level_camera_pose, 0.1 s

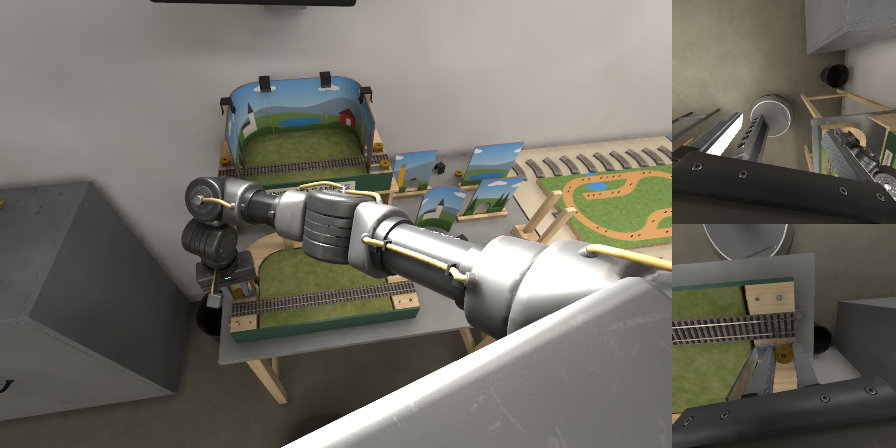R -227 686 338, 0 100 -1, -96 0 -29, 25. L -478 268 25, 0 100 0, 21 0 98, 110. Base. Head -23 52. Camera 766, 0 79 62, 100 0 0
R443672334500600499404500471025 L380567256500600500521500598110 B500500500 E500500

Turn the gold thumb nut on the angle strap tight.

R443672334500600499401500515000
